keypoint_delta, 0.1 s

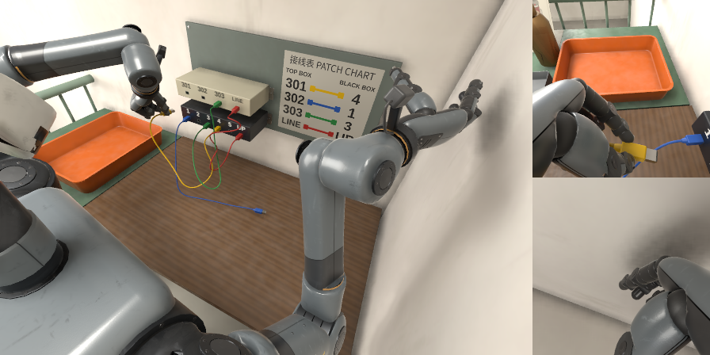R 274 151 398, 23 -26 94, 97 12 -20, 96, tips 17 -13 122, 29 106 123, 6 107 125, -18 107 121. L -304 398 716, 33 83 45, 94 -24 -23, 1, tips 15 -34 123, 25 -58 125, 6 -45 63, -14 -43 57. Base. Camera 733, 3 68 73, 100 -5 0

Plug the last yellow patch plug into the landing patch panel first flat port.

R500500500t500500500 L509502524479493527486491521t504483494i499517493m500500500r500500500
